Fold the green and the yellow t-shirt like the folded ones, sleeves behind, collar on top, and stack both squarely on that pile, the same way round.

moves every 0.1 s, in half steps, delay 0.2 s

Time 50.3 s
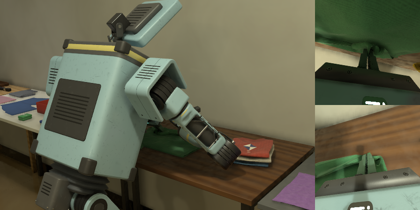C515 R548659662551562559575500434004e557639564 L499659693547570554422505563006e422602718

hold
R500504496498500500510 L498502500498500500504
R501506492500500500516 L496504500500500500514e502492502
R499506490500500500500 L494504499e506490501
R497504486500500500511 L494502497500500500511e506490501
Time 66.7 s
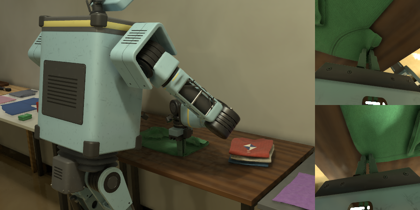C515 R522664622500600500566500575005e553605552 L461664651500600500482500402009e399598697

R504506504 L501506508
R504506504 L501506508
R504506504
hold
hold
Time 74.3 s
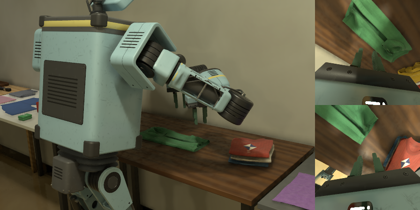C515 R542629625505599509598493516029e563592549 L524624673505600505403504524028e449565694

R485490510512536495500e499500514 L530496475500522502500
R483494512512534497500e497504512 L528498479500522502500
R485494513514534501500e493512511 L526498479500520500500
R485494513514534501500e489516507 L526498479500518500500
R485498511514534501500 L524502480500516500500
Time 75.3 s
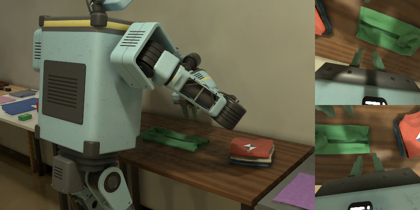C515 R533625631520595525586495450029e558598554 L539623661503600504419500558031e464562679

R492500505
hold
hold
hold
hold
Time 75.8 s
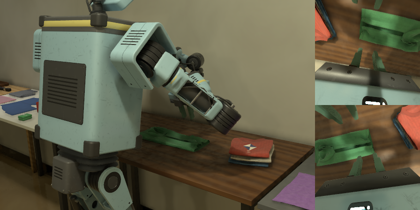C515 R531625633524593528575501434032e555602556 L543622659503600504425500566031e466562675

hold
R500508500e498510502 L500508498
R498524498498500502500e488538503 L500526498498500502500e507518511
R498542496496500502500e483570508 L498546498e510536525
R500550498e481584508 L498554498498500502500e511546533
R500556500e480584506 L498556500e511550531
R500544500e497564508 L502540502e509542527
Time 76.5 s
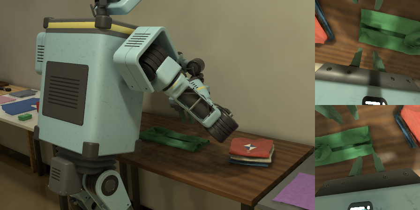C515 R531632632523594526576500434032e553610557 L542630658502600502425500566031e467566678

R500538500e517544512 L502536500e508540523
R502536502e530532515 L500536502e506540522
R502534502e530528515 L500534502502500500500e506540520
R502532502e527528513 L500530502502500498500e506538518
R502532502502500498500e525528514 L502528500502500498500e506534516
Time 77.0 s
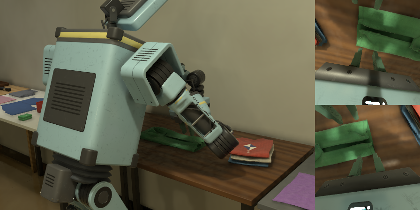C515 R531644632523594527576500434032e554626559 L542643659502600502425500566031e470579685

R502524502e522530518 L502522502e506528516
R502510502e516522517 L502508502502500500500e505516510
R500498502502500500500 Le500504504
hold
hold
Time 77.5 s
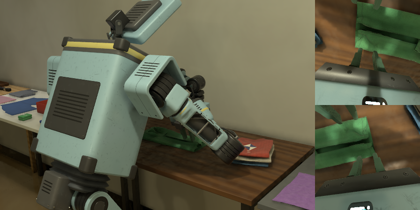C515 R531650633524593528575500434032e560634563 L543647659503600504425500566031e471587689

hold
R507516505e510490495 L512522497498500500500
R511530511498500500500e517482492 L521540492496500502500
R513534511e511488493 L525544490496500502500
R509530511498502502500e503498492 L521540492496500502500
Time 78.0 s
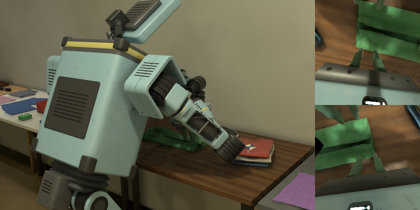C515 R532652634524593528575500434032e561632563 L544650659503600503425500566031e472587688

R505528508 L514538495496500502500
R503526506 L510532497496500502500
R502526502 L504530498
R500522500 L502526498
R500520500 L500524500
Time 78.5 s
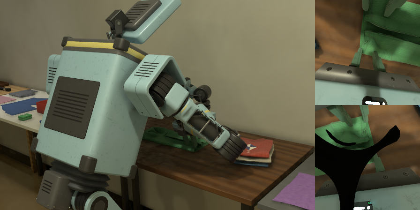C515 R534660636524593527575500434032e562631561 L548660657500600500425500566031e476593680

R500518500 L500520502
R500512500 L500512500
L500510500
hold
hold
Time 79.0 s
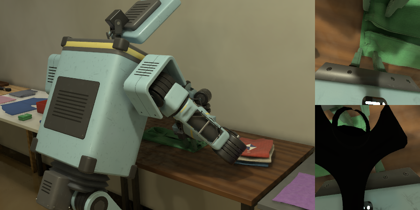C515 R534663636524593527575500434032e561632559 L549664657500600500425500566031e476595679

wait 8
R498510500498500500490 L498510502500500500492
R496510502498500500490 L496510504500500500490
R498510502498500500492
R498510502498500502490 L496510504500500500490
R496510504 L495510507
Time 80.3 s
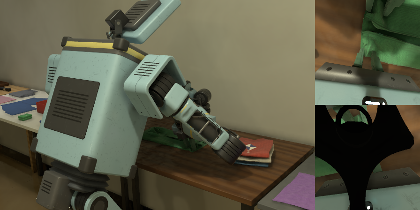C515 R533663636524593527575500434022e561633560 L548664657500600500425500566021e476595679

R496510504498500500493 L497510506500500500494
R496510504498500500493 L495510507
R498510502 L495510507
R498510502 L495510507
R496510504 L495510507
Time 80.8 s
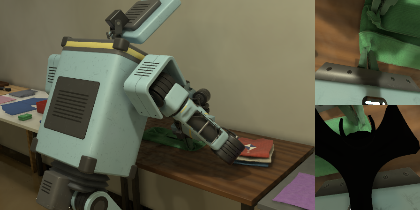C515 R532663637524593527575500434004e560633561 L547664658501600500425500566006e475595680

hold
hold
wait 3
R496498500 L497498508
R494486499496500502500 L499484510
R492474499496500504500 L501474510
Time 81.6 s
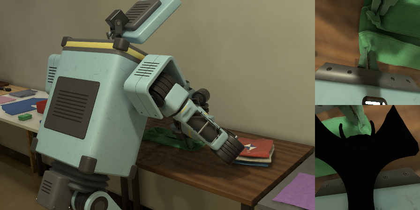C515 R532663638524593527575500434004e560633562 L547664658501600500425501566006e475595681

R490468497496500504500e514482525 L499466506500500500495
R488466497496500502500e523470530 L499466506
R488466499496500502500e523466534 L497466510
R484464504496498504500e520468536 L495462513
R482462504496500504500e516466541 L491460515
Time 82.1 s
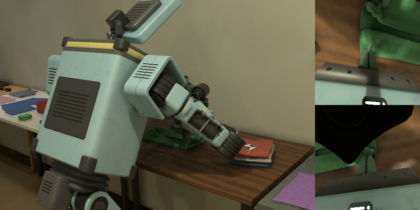C515 R529656637522595524575500434004e562630567 L547657660500600500425500566003e474592684

R479458508496500502500e511466549 L488458517
R475458510494500503500e507466556 L484456520502500498500
R473460515e508460558 L480458522
R473462517496500502500e507454556 L480462522
R473464517496500504500e503456552 L480464522
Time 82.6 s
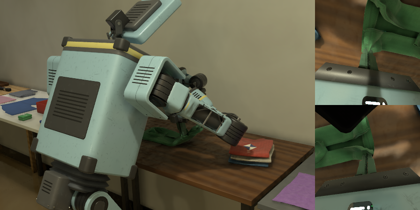C515 R524645639519596521575500434004e566621579 L544646664501600501425500566003e471586690

R474466519496500504500e499460548 L478466520502500500500
R474470521e494464547 L476470520
R472472521498500502500e494460545 L474472523
R470474523496500502500e494456545 L472474525
R472476523e494456541 L474476523502500498500
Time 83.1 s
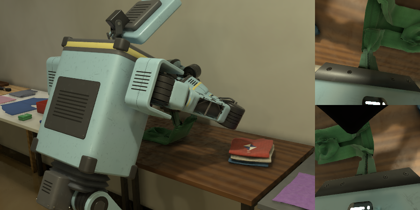C515 R517635644516597518575500434004e567610593 L538636670502600502425500566003e466581697

R483486514e496474524 L483488514
R494496505500500502500 L494496505
hold
hold
hold
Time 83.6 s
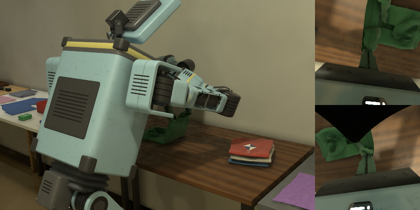C515 R511630648515597516575500434004e565602602 L533631675503600503425500566003e460578702

hold
B500501500
B500506500
B500512500
B500519500
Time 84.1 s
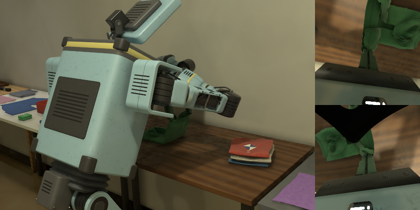C515 R512630648515598517575500434004e565602602 L533631675503600503425500566003e460578702

B500526500
B500530500
B500533499
B500533499
B500532500
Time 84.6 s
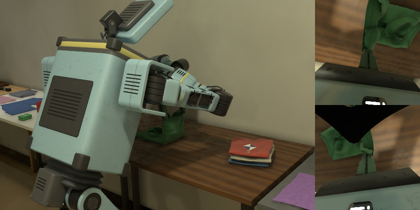C515 R503630656515598517575500434004e557602609 L525631682503600503425500566003e452578709

B500529500
B500525500
B500520500
B500514500
hold
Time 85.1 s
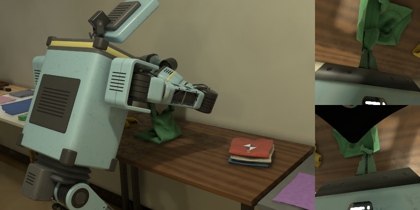C515 R491630667515598517575500434004e545602619 L512631693503600503425500566003e440578720

hold
hold
hold
hold
hold
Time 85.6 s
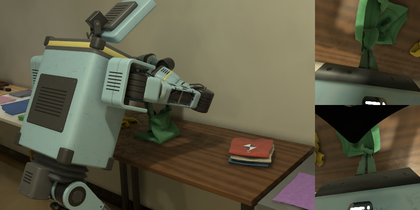C515 R488631668515598517575500434004e542602622 L510631695503600503425500566003e437578722

hold
hold
hold
R487514511496500496500e490488521 L487514509496500496500
R476528522493500491500e480476540 L474528521491500493500
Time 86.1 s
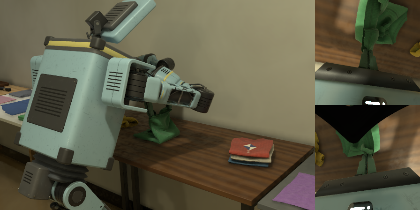C515 R488631669515598517575500434004e542602622 L510631695503600503425500566003e437578722

R472532527491502489500e474470547 L468534525489500491500
R474532525491502489500e472470545 L472532523489500489500
R478534520491500491500e472472541 L476534518489500491500
R480534520493500491500e470472539 L477532516491500491500
R480534518493502489500e468472539 L479534516491500491500
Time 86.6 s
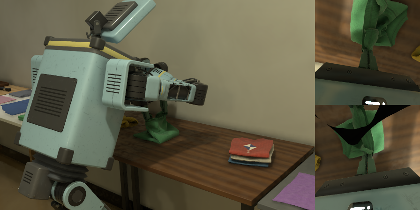C515 R483637674522597510574490433004e537596631 L504638700509599495425510566003e427584729

R481534516491502489500e464474540 L481534516489500489500
R483534516491502489500e461476538 L481534516489500489500
R483534516491502489500e459476536 L483534514489500489500
R485534513493500489500e457478534 L485534511489500489500
R487536511493500489500e455484533 L485536511489500489500
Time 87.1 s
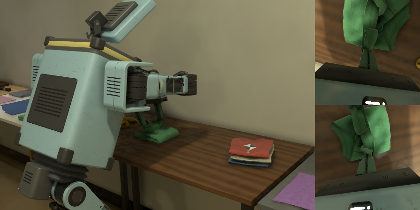C515 R478647679532595502571477434004e528589642 L498647704518597486427523564003e415592735

R489536511491502489500e455498529 L487536511489500489500
R489532511491502489500 L489534509489500491500
R494520505 L494520505493500495500
R498506500500500498500 L498506502
hold
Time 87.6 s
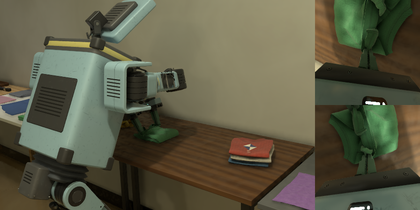C515 R474656682543590494567464435004e516587650 L494657707527593476430536561003e405600736

hold
hold
hold
hold
hold
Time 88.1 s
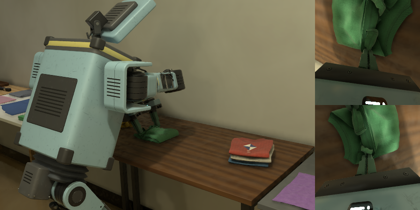C515 R474657682543590494567463435004e515587650 L494657707528593475430537561003e404600736

Re502522496
Re503536492
Re501536492 L500502500500500498500
R498500502497500494500 L498500500495500494500
R497502506493500489500e471496515 L494500503491500491500
R495500509490502485500 L492500505489500487500
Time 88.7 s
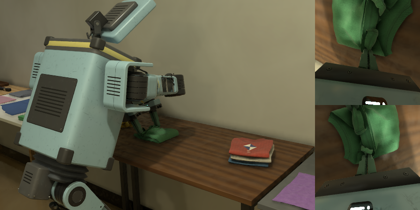C515 R474657682543590493567463435004e516593649 L494657707528593475430538561003e404601736

R495498509492502485500e458482522 L490502505489500487500
R495500507492502485500e460486520 L490502505489500487500
R493500509492502485506 L492498505489500487510
R491500509495500492500 L489500507493500493507
R491498511500498500513e490512501 L489498509500500500511
